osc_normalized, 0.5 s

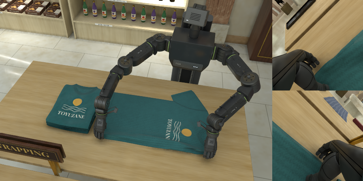R 686 -395 827, -17 -1 -99, 98 7 -17, 53, tips 13 6 104, 18 72 105, 3 71 105, -11 72 102, -24 73 92. L 643 191 827, -17 -2 -99, -98 -8 17, 53, tips 12 -6 104, 17 -72 105, 3 -72 105, -10 -71 102, -24 -73 92. Base. Camera 1468 6 2055, -68 -18 -71, -27 96 1

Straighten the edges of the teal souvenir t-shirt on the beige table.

[0.044, 0.004, -0.003, 0.006, -0.038, 0.001, -0.30, 0.000, 0.006, 0.001, 0.000, 0.000, 0.000, 0.000, 0.000, 0.000, 0.000, 0.000, 0.000, 0.000, 0.000, 0.000, 0.039, 0.003, -0.005, 0.012, -0.040, -0.001, -0.31, 0.000, 0.000, 0.000, 0.000, 0.000, 0.000, 0.000, 0.000, 0.000, 0.000, 0.000, 0.000, 0.000, 0.000, 0.000, 0.000, 0.000, 0.000]
